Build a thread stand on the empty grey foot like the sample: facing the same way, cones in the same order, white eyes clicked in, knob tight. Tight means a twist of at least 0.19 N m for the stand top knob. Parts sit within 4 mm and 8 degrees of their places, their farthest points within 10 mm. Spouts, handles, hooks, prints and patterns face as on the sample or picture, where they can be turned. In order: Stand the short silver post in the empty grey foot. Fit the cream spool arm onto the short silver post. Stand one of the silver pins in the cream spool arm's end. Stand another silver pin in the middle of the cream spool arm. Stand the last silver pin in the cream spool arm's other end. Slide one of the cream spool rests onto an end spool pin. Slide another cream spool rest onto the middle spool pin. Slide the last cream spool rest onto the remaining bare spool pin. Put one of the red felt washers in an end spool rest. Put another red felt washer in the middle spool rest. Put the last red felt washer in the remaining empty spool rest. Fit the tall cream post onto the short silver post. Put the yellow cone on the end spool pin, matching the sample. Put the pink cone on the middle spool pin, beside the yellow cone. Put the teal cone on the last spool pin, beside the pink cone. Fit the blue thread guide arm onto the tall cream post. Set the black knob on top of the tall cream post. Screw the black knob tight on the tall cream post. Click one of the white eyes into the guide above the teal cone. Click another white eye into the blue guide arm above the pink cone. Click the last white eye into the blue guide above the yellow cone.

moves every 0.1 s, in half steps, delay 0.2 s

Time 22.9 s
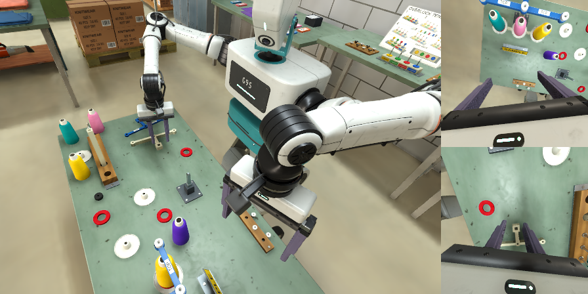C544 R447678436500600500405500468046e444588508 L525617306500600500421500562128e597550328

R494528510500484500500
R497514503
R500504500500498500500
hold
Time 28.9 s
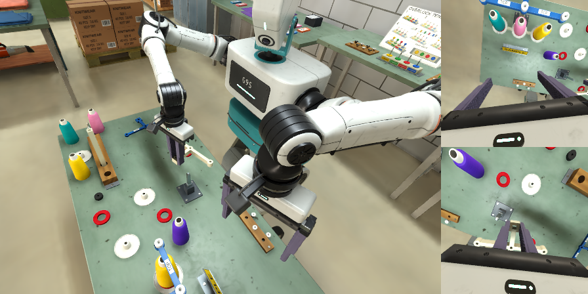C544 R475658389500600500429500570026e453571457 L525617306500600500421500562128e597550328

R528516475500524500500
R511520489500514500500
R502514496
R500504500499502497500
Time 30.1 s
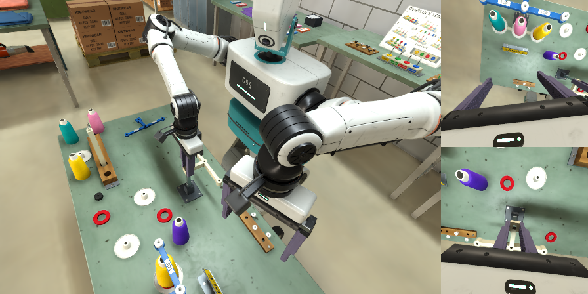C544 R483662382500600500447500585026e457572449 L525617306500600500421500562128e597550328

R500516500
R502528501
R502540501
R500550500
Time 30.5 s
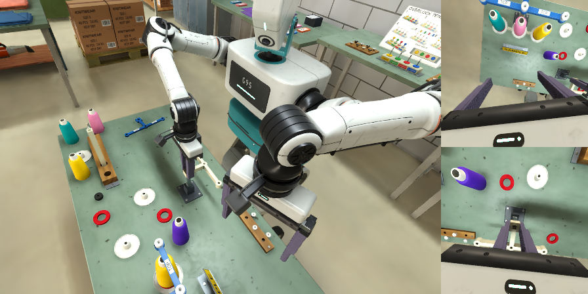C544 R483667382500600500447500585026e456574448 L525617306500600500421500562128e597550328

R500552500
R499542502
R500526500500498500515
R500512500
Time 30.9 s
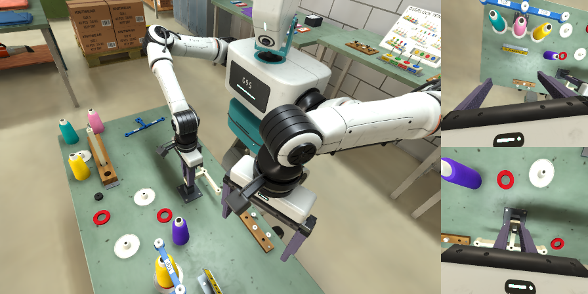C544 R483677382501600500447500585026e456580446 L525617306500600500421500562128e597550328

hold
hold
hold
hold
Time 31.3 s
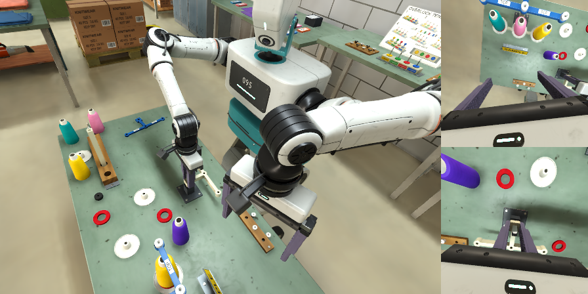C544 R483679382501600500446500584041e456580445 L525617306500600500421500562128e597550328

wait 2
R500480500
R499456502
R492432503498492504500
R482414506498480506500
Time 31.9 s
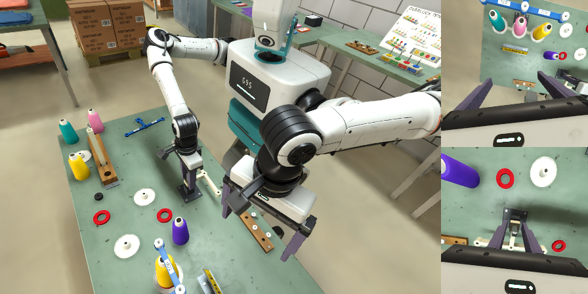C544 R483676382501600500446500584041e456578447 L525617306500600500421500562128e597550328

R462410514496474505500
R443416522496472505500
R428426528495472507500
R420436531495472507500
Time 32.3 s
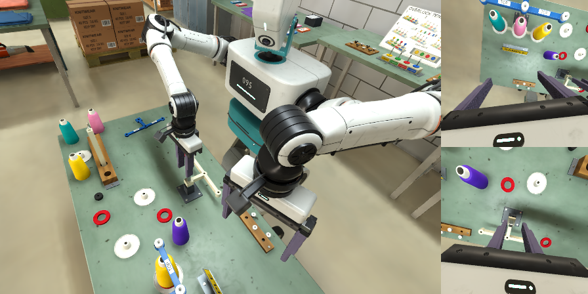C544 R477658385497600497434500575041e454570457 L525617306500600500421500562128e597550328

R412448535493472506500e482490575
R407456537494470504489e482498575
R406462539494470504500e483506571
R404466538493472506500
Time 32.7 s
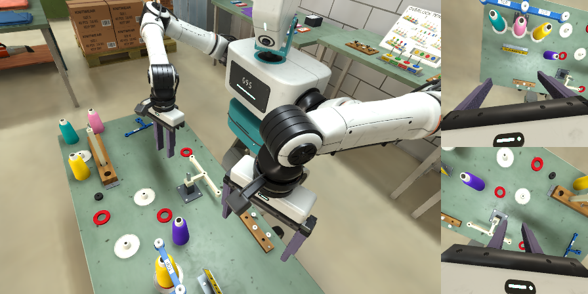C544 R459644392494599491420500559041e449568473 L525617306500600500421500562128e597550328

R402470537493472506500
R403476540494472504500
R403480540494470504500
R401482539492470503500
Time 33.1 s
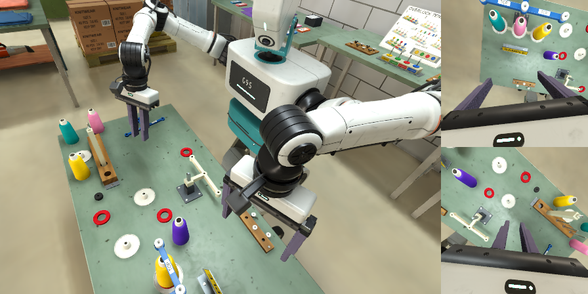C544 R437637400494599485409500540030e446571487 L525617306500600500421500562128e597550328

R401488539492472503500
R401496539492472503500
R401508539492470503500
R406522539492470503500
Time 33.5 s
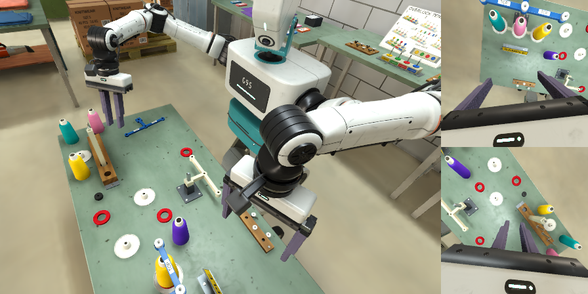C544 R415634409496597477402501520030e444577494 L525617306500600500421500562128e597550328

R414540535490472502500
R424560531490472502500
R443578522493472501500
R465586511493472501500
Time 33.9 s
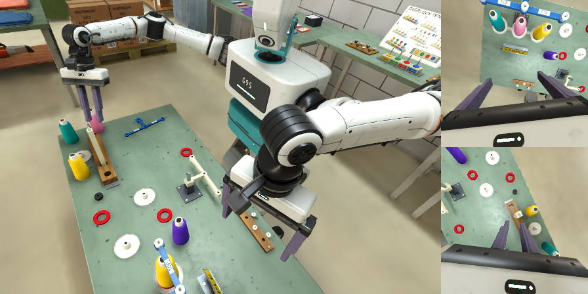C544 R394642417502595470400501495030e442586494 L525617306500600500421500562128e597550328

R483570504495480502500e495532491
R495546502497488501500
R500520500
hold
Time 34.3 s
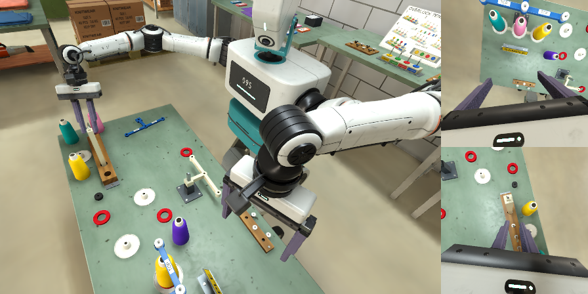C544 R389656419507594467402500480030e441594491 L525617306500600500421500562128e597550328

R500500500
hold
hold
R500514500
R500530500
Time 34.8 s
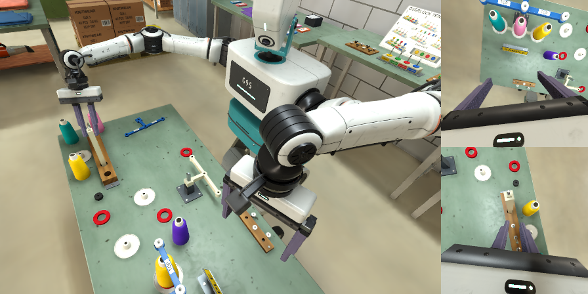C544 R389658419507594467402500479030e441594491 L525617306500600500421500562128e597550328

R500546500
R500554500
R498554499
R498546499
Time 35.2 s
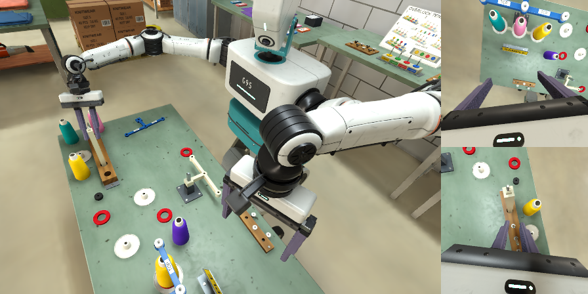C544 R389666419507594467402500479030e440598491 L525617306500600500421500562128e597550328

R500534500
R500524500
R500512500
R500504500
